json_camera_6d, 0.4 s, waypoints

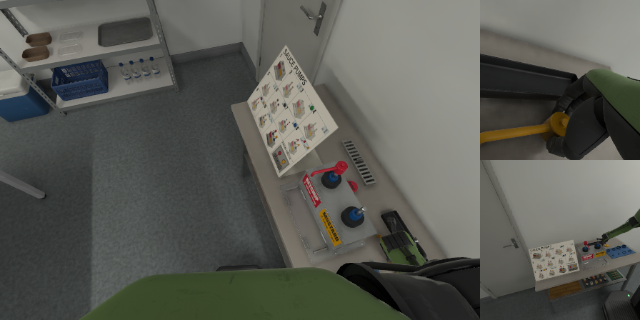R 534 347 783, 0 50 86, 95 27 -16, 27, tips 15 27 124, 24 69 125, 6 68 125, -10 40 60. Base. Camera 875, 0 -50 -87
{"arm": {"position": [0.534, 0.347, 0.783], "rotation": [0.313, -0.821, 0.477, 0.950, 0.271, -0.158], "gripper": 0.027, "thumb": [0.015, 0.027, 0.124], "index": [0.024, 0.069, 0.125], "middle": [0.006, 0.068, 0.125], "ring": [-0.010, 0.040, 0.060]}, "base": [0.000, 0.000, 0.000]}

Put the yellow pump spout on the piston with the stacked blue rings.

{"arm": {"position": [0.533, 0.340, 0.772], "rotation": [0.219, -0.843, 0.491, 0.976, 0.190, -0.110], "gripper": 0.012, "thumb": [0.016, 0.035, 0.122], "index": [0.023, 0.064, 0.124], "middle": [0.006, 0.065, 0.124], "ring": [-0.010, 0.041, 0.056]}, "base": [0.000, 0.000, 0.000]}
